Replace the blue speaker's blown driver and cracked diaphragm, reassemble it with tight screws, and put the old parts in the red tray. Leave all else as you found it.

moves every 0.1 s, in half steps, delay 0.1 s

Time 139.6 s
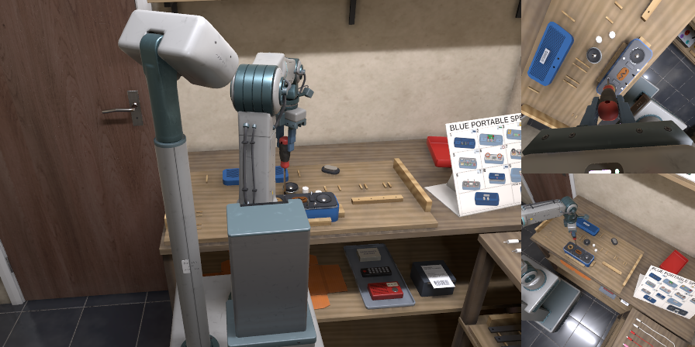C530 R513648539498600499578501438031e495572454

hold
hold
R500494500
R500486500500508500500
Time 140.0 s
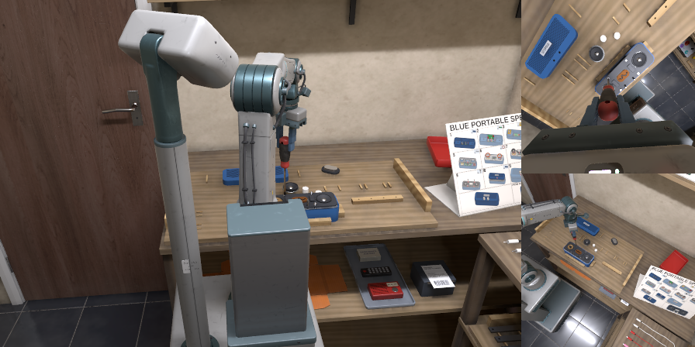C530 R513647539498600499580501440031e495572454

R500486500500550500500
R501492498500594500500
R501498498500612500500
R501500498498616499500
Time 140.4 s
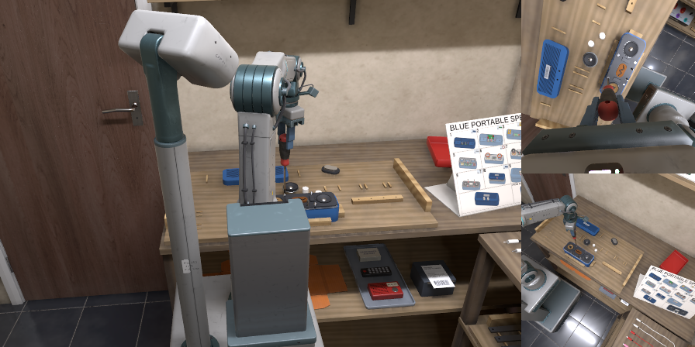C530 R513645539498600500544501410031e495572454

R500500500498618499500
R500500500500618500500
R499498497500616500500
R499498497500616500500
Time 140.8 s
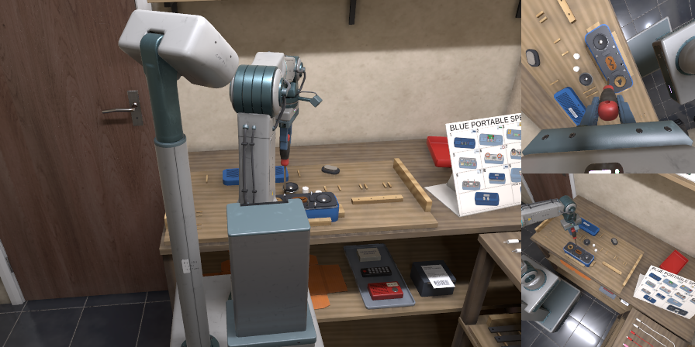C530 R513645538499600502459501409031e495572452

R500500500500618500500
R498500499500618500500
R498500499500616500500
R498498499500616500500
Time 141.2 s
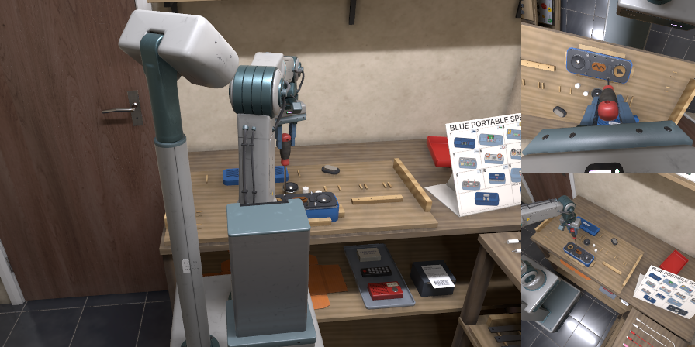C530 R513645538500600502404501474031e495572451

R500498500500618500500
R499500502500618500500
R499500502500618500500
R499500502500618500500
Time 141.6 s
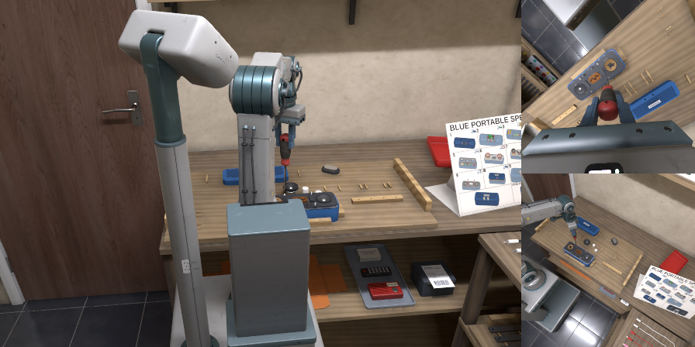C530 R513645538502600501418501558031e494572452

R500500500500618500500
R500500500500618500500
R499500502500616500500
R499500502502616501500
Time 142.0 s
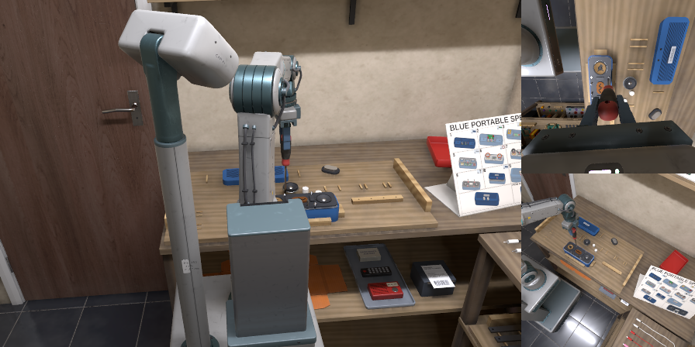C530 R513645538502600499493501600031e495572453

R500498500500618500500
R500500500500610500500
R501510503500568500500
R502518501500516500500
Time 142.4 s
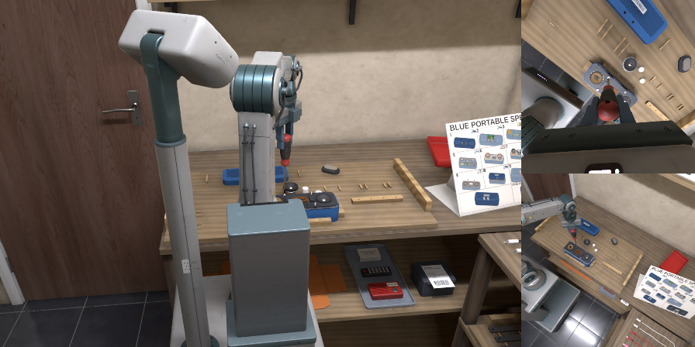C530 R513646539501600498567501574031e495572454

R500514500500456500500
R499504497501408498500
R499504497500386500500
R501504498500380500500
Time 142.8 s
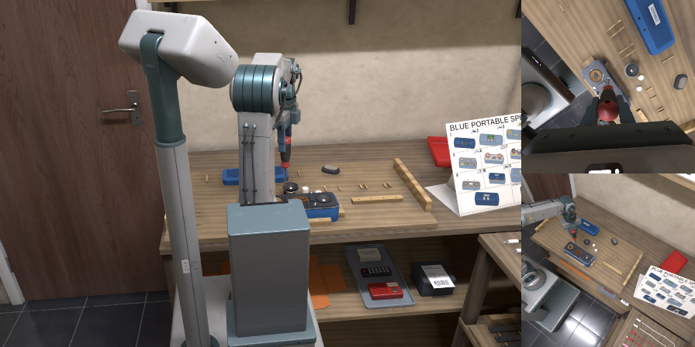C530 R513647538502600499522500598031e495572454

R500504500500380500500
R500504500498382499500
R501504498500382500500
R501504498500380500500
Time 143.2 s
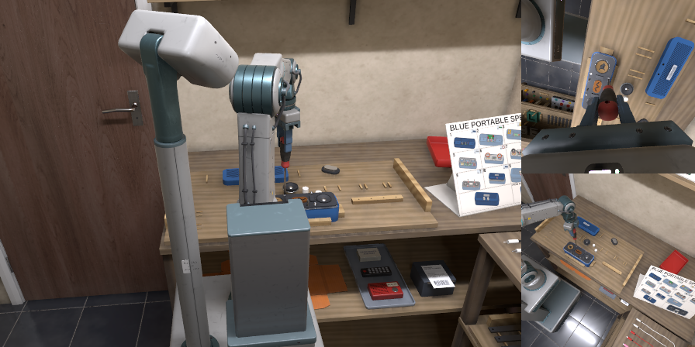C530 R513647538502600501438500579031e495572452

R501504498500380500500
R502504501498380499500
R503504499498382499500
R503504499500382500500
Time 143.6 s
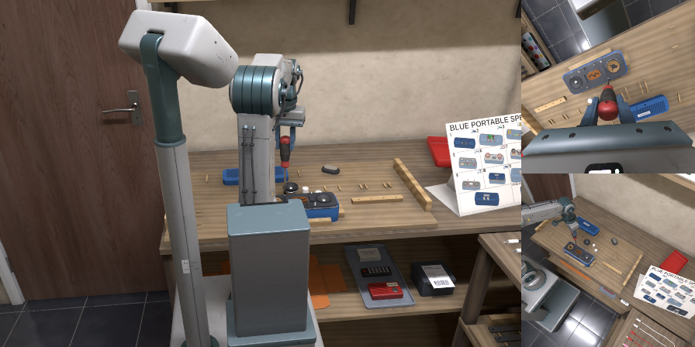C530 R513647538501600502401500513031e495572452

R502504501500380500500
R500504500499380497500
R500504500499382497500
R502504501500382500500
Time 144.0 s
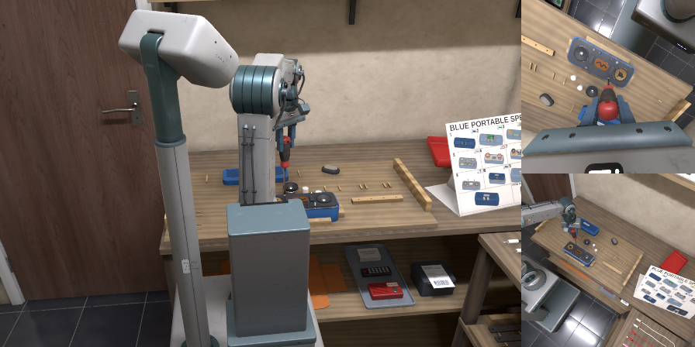C530 R513647538499600502427501432031e495572452

R502504501500382500500
R502504501500380500500
R502504501501380498500
R501504503501382498500
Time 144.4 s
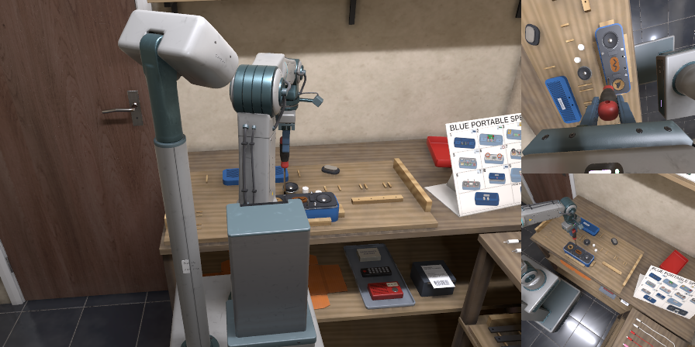C530 R513647538498600501517501402031e495572453

R499504502501382498500
R499504502501390498500
R499504502500430500500
R502504501500474500500
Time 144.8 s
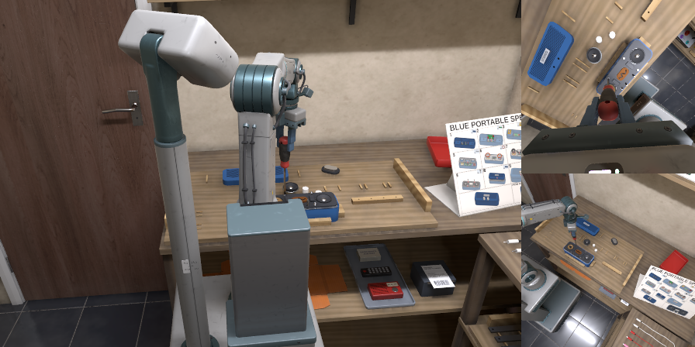C530 R513647539498600499579501438031e495572454

hold
hold
R500494500
R500486500501508498500
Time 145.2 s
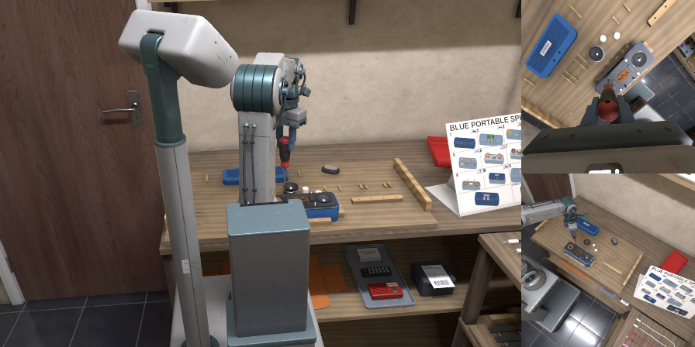C530 R513647539498600499580501440031e495572455

R500486500501548498500
R501492498500592500500
R501498498499614502500
R501500498500618500500
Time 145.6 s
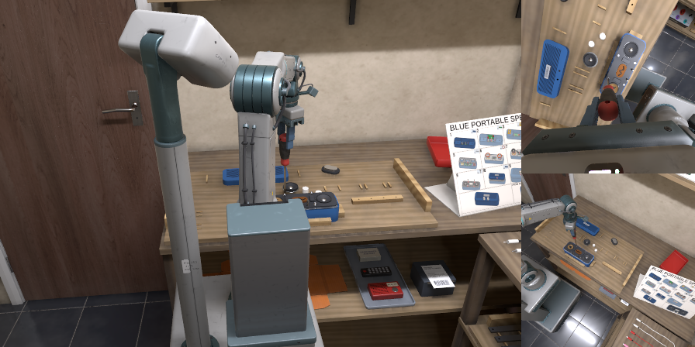C530 R513645539498600500544501410031e495572453

R501500498498616499500
R500500500500616500500
R500500500500618500500
R499498497500618500500
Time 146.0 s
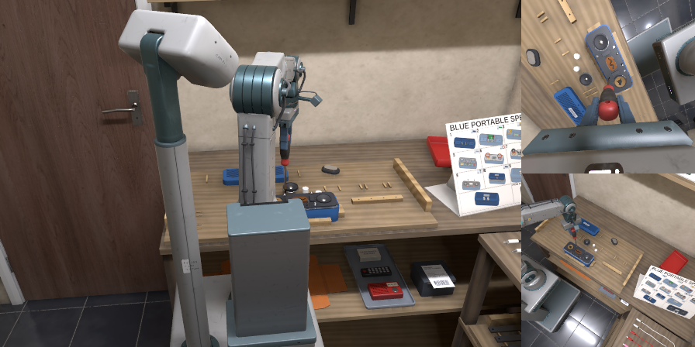C530 R513645538499600502449501414031e495572452

R498498499500618500500
R498500499500616500500
R498500499500616500500
R498500499500618500500
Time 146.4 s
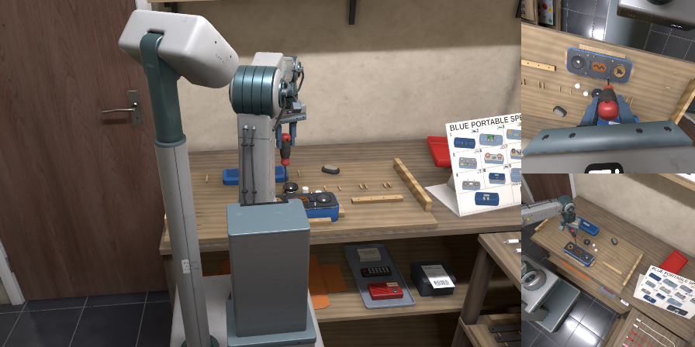C530 R513645538501600502401501484031e495572451

R500498500500618500500
R499500502500618500500
R499500502500618500500
R499500502500618500500
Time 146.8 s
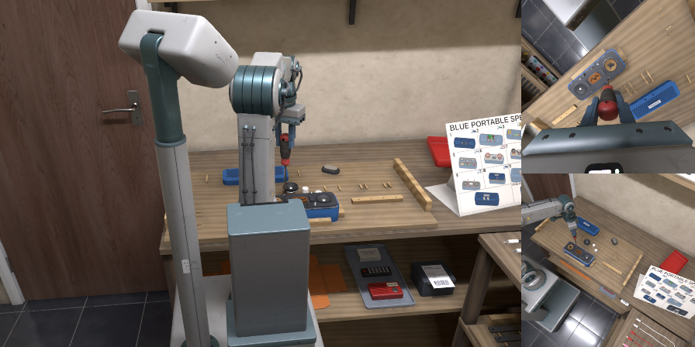C530 R513645538502600500425501566031e495572452

R500498500502616501500
R500500500502616501500
R500500500500618500500
R499500502500618500500
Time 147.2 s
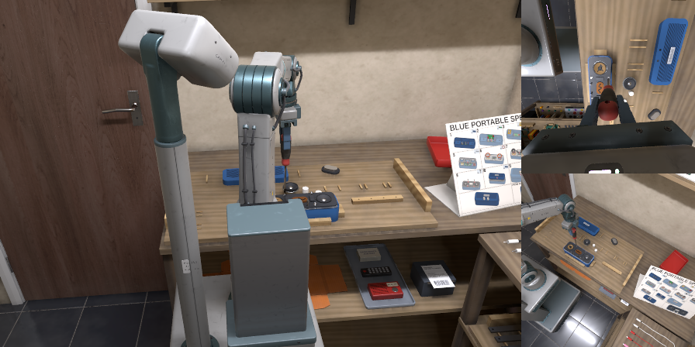C530 R513645538502600500492501600031e495572453

R499500502500618500500
R500500500500610500500
R502510501500568500500
R502518501500516500500
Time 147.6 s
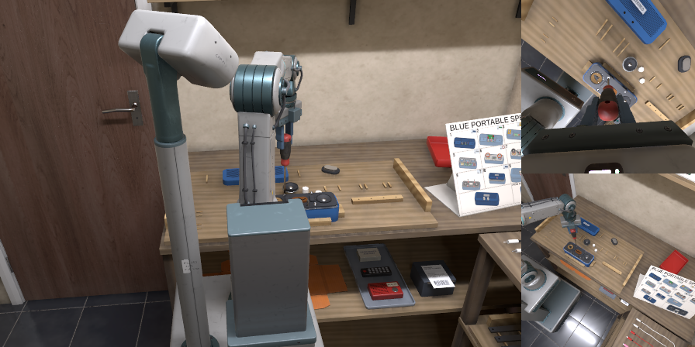C530 R513646539501600498569501572031e495572454

R500514500500456500500
R498506499500408500500
R498504499500386500500
R501504498500380500500
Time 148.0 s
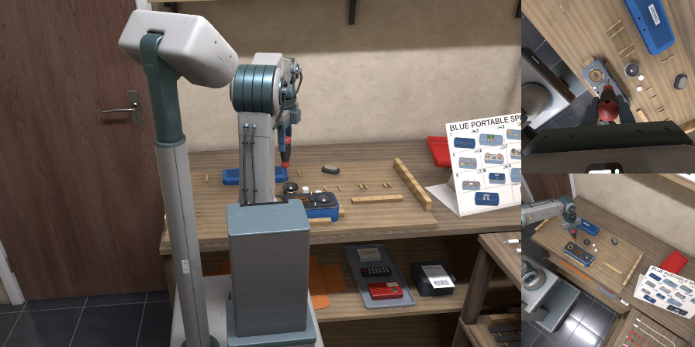C530 R513647538502600499522501598031e495572454

R501504498500380500500
R501504498500382500500
R500504500498382499500
R500504500498380499500
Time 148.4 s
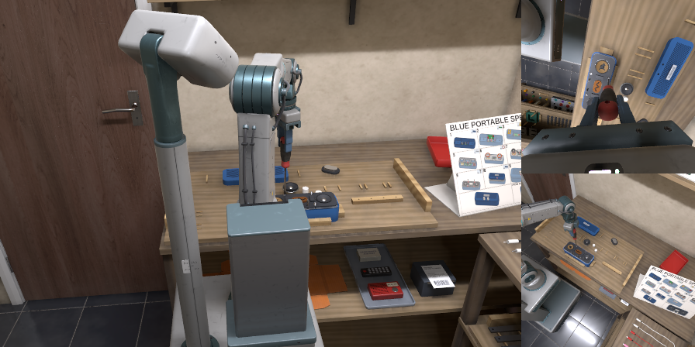C530 R513647538502600501448500585031e495572453

R501504498500380500500
R501504498500380500500
R503504499500382500500
R502504501498382499500
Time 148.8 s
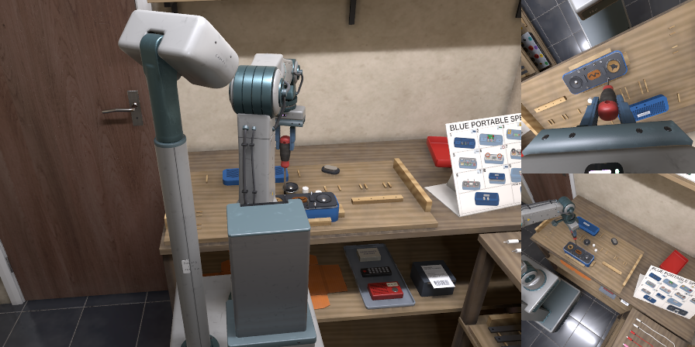C530 R513647538501600502401501513031e495572452

R502504501498380499500
R502504501501380498500
R502504501501382498500
R502504501501382498500
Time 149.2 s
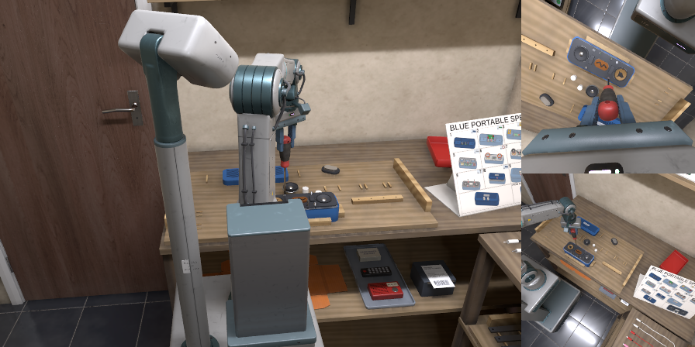C530 R513647538499600502427501432031e495572452

R502504501500382500500
R502504501500380500500
R499504502501380498500
R499504502501382498500
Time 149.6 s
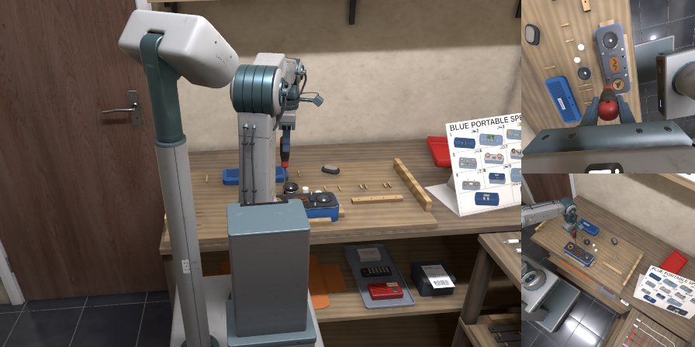C530 R513647538497600501507501400031e495572453

R499504502501382498500
R499504502500390500500
R499504502500430500500
R500504500500474500500
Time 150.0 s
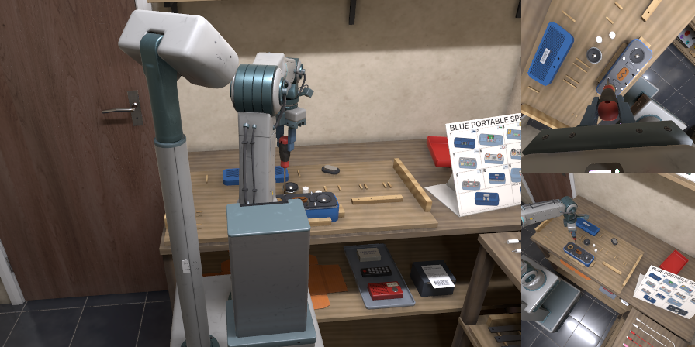C530 R513647539498600499577501436031e495572454

hold
hold
R500494500
R500486500500508500500
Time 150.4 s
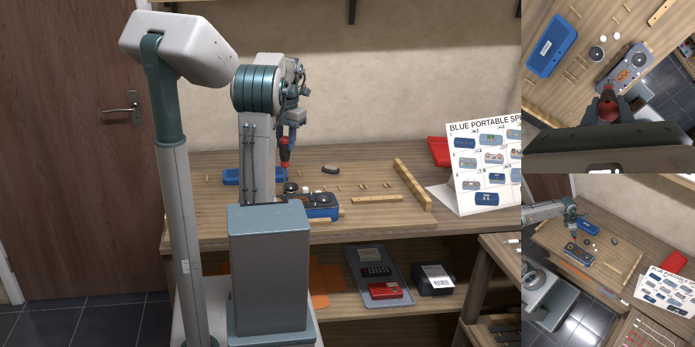C530 R513647539498600499580501440031e495572454

R500486500500548500500
R500492500500592500500
R502498501498614499500
R501500498498618499500
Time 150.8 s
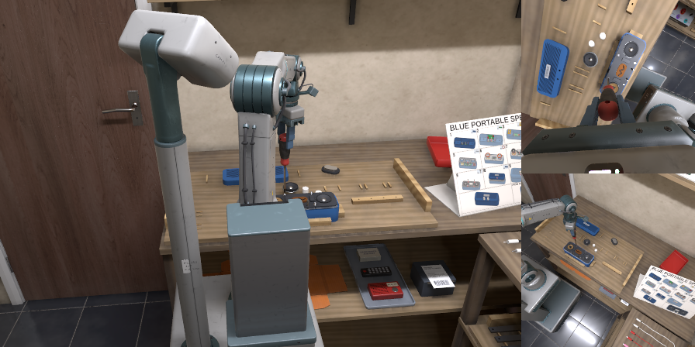C530 R513645539498600500544501410031e495572453

R501500498500618500500
R499498497500616500500
R499500497500616500500
R500500500500618500500
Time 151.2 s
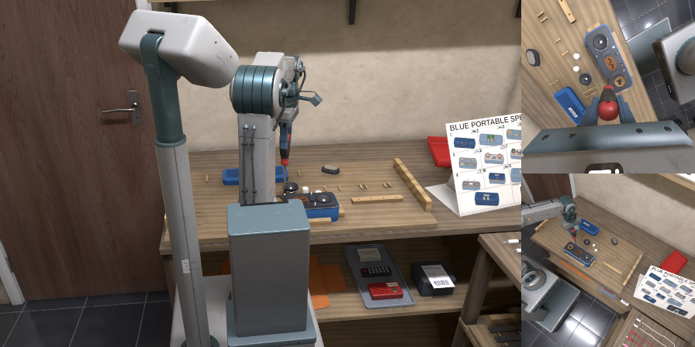C530 R513645538499600502450501414031e495572452

R500500500500618500500
R498498499500618500500
R498498499500616500500
R498500499500616500500
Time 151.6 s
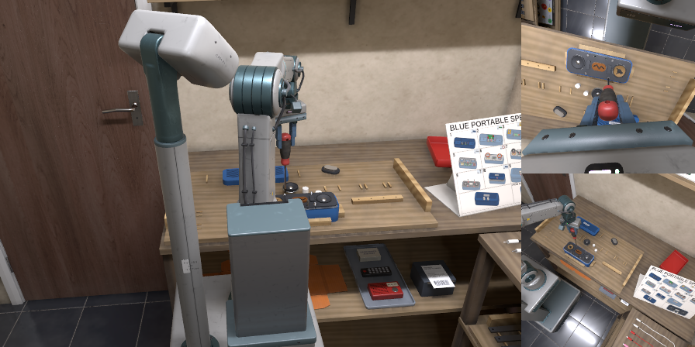C530 R513645538501600502404501474031e495572451

R497500501500618500500
R497500501500618500500
R500500500500618500500
R502500501500618500500
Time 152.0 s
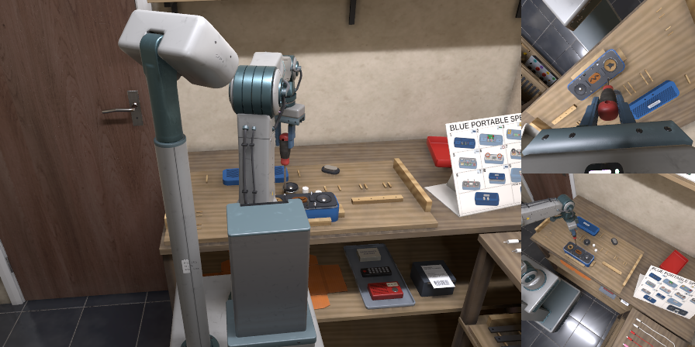C530 R513645538502600501418501558031e495572452

R499498502500618500500
R499498502500616500500
R500500500500616500500
R500500500502618501500
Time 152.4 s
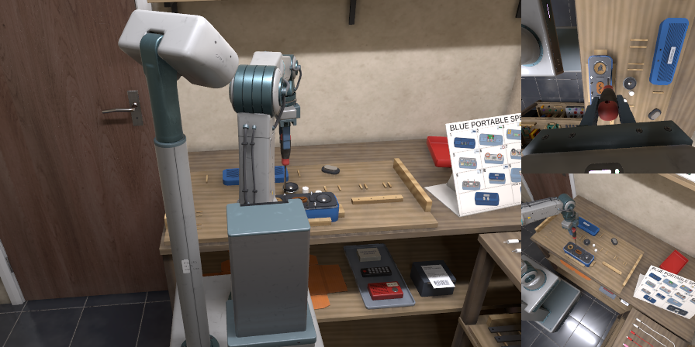C530 R513645538502600499503501600031e495572453

R499500502500618500500
R501500503500610500500
R501510503501568498500
R501518498501516498500
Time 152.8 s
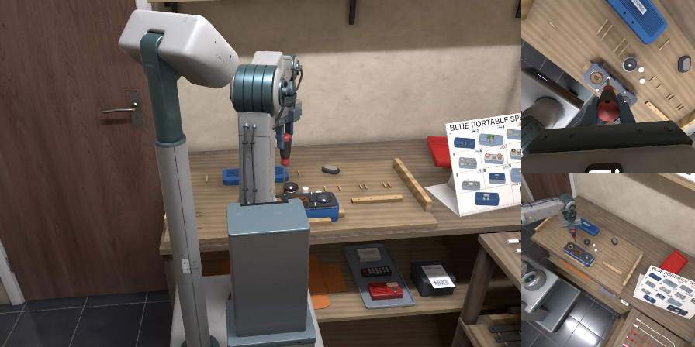C530 R513645539501600498568501574031e495572454

R499514497500454500500
R500506500500408500500
R500504500500386500500
R500504500498382499500
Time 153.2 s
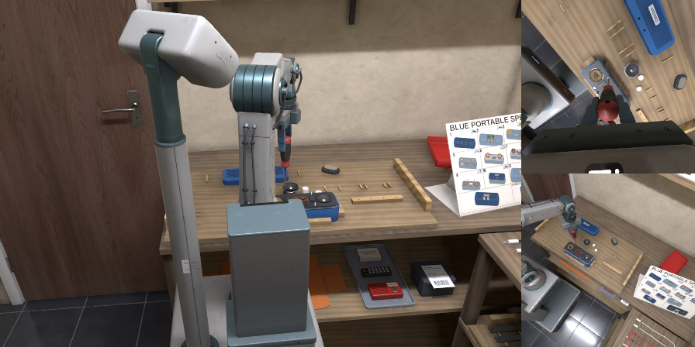C530 R513647538502600499521500598031e495572454

R501504498500382500500
R501504498500382500500
R501504498500380500500
R501504498498380499500
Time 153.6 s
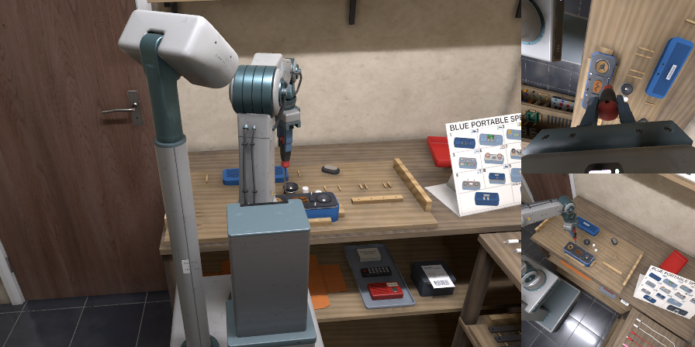C530 R513647538502600501438500579031e495572452

R503504499498382499500
R503504499498382499500
R503504499498380499500
R503504499498380499500
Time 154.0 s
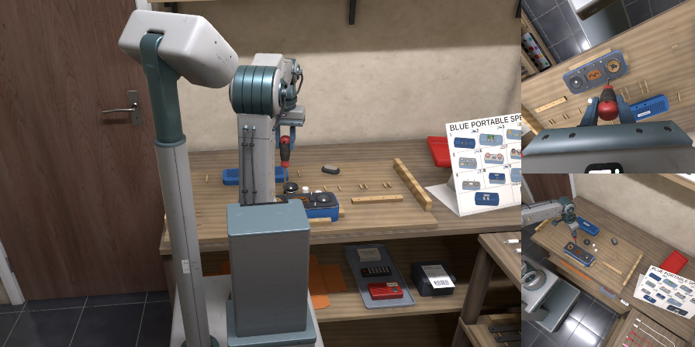C530 R513647538501600502400501502031e495572452

R503504499498382499500
R502504501498382499500
R502504501499380497500
R502504501501380498500
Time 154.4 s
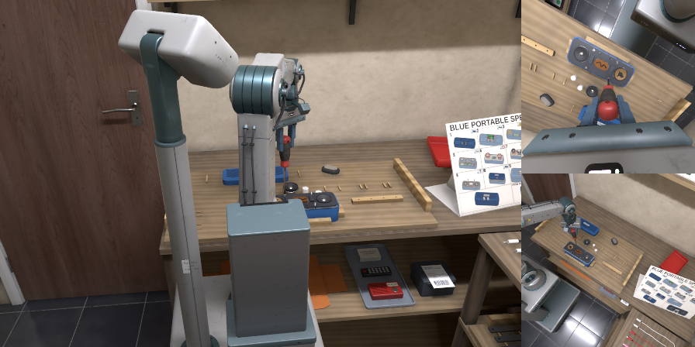C530 R513647538499600502427501432031e495572452

R503504499500382500500
R502504501500382500500
R501504503501382498500
R499504502501382498500
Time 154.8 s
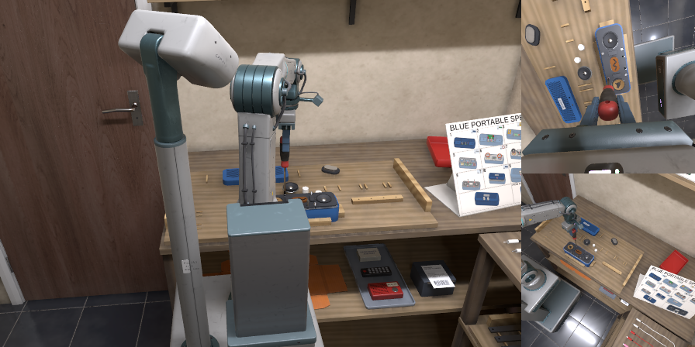C530 R513647538498600501506501400031e495572453

R501504503501380498500
R501504503500388500500
R502504501500430500500
R500504500
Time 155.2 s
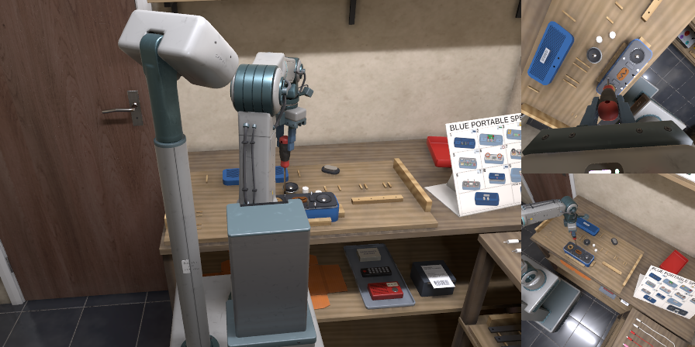C530 R513647539498600499577501436031e495572455

R500504500501496498500
hold
hold
R500494500
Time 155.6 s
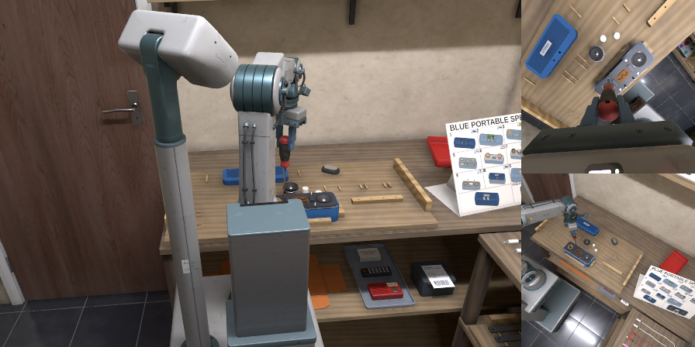C530 R513647539498600499580501440031e495572455

R500486500500508500500
R501484498500550500500
R503492499500594500500
R503498499500612500500
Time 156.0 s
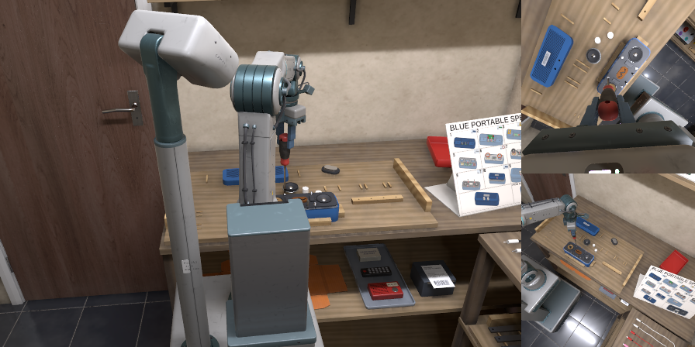C530 R513645539498600499562501422031e495572454

R501500498500616500500
R499500497500618500500
R498500499498618499500
R498500499498616499500
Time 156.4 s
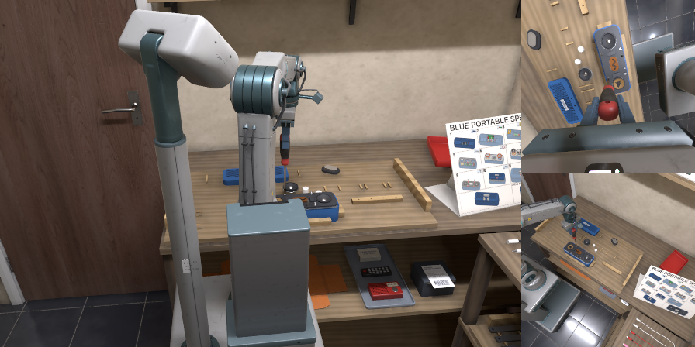C530 R513645538499600501469501405031e495572452

R500500500500616500500
R501500498500618500500
R498500499500618500500
R498500499500618500500
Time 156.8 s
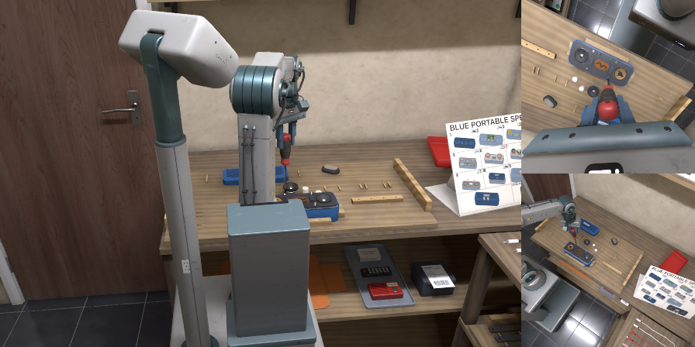C530 R513645538500600502412501453031e495572452

R498498499500618500500
R500498500500616500500
R499500502500616500500
R497500501500618500500
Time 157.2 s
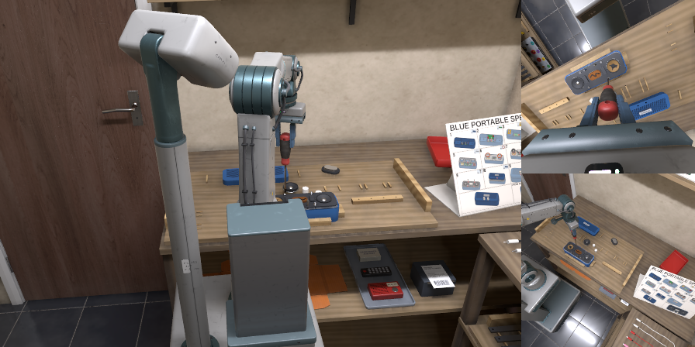C530 R513645538502600501412501548031e495572452

R497500501500618500500
R500498500500618500500
R502498501500618500500
R499500502500616500500
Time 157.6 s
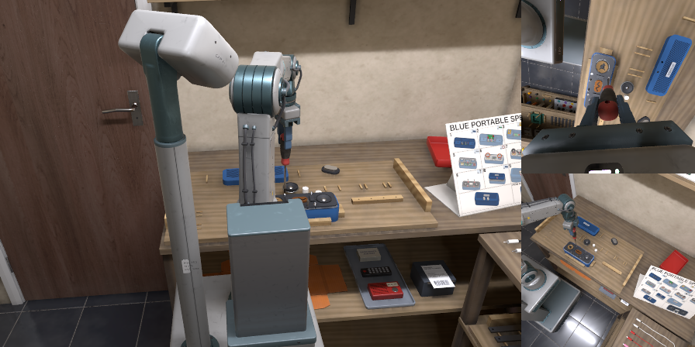C530 R513645538502600499482501598031e495572453

R499500502500616500500
R502500501500618500500
R502502501501610498500
R500510500501568498500
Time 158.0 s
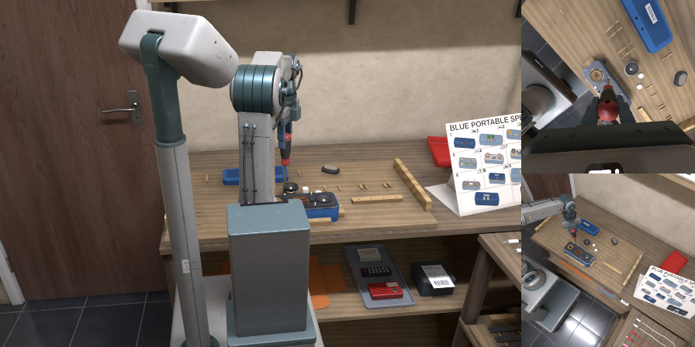C530 R513645539501600498555501584031e495572454

R500518500500516500500
R500514500500456500500
R500506500500408500500
R498504499500386500500
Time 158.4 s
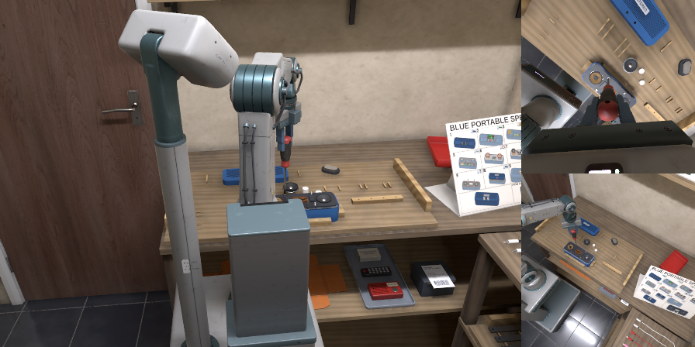C530 R513647538501600499552500586031e495572454

R500504500500382500500
R501504498500380500500
R501504498500380500500
R501504498498380499500
